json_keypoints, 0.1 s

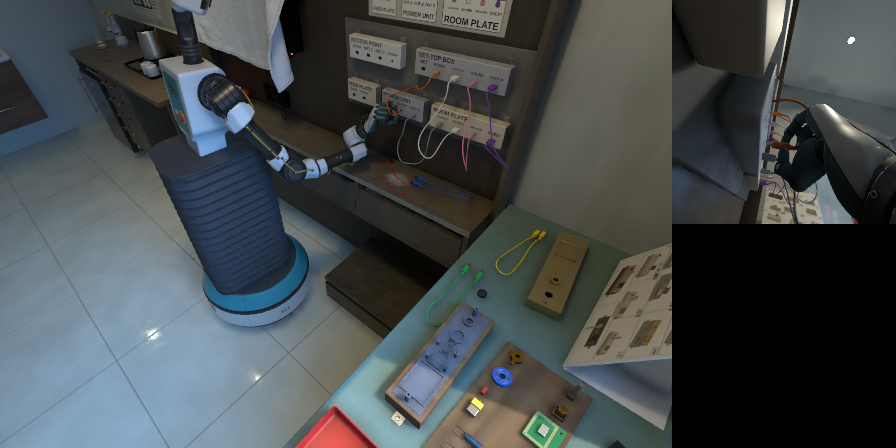R 577 -438 1002, 54 -84 9, -19 -2 98, 0, tips 17 35 105, 19 54 108, 7 45 63, -10 43 56, -22 42 51. Base. Camera -341 -1333 1643, 40 61 -68, 79 -60 -7
{"arm": {"points": [512.3, -338.0, 992.0, 579.3, -438.0, 992.4, 575.5, -438.5, 1012.0], "thumb": [16.6, 35.2, 105.4], "index": [19.3, 54.3, 107.6], "middle": [6.9, 44.8, 62.6], "ring": [-10.4, 42.9, 55.9], "little": [-22.1, 41.9, 51.2]}, "base": [0.0, 0.0, 0.000]}

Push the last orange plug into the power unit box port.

{"arm": {"points": [514.3, -337.9, 992.0, 581.4, -437.9, 992.4, 577.5, -438.4, 1012.0], "thumb": [18.4, 49.0, 98.5], "index": [21.6, 40.0, 98.3], "middle": [6.9, 45.0, 63.3], "ring": [-10.5, 43.1, 55.5], "little": [-21.7, 41.9, 51.2]}}
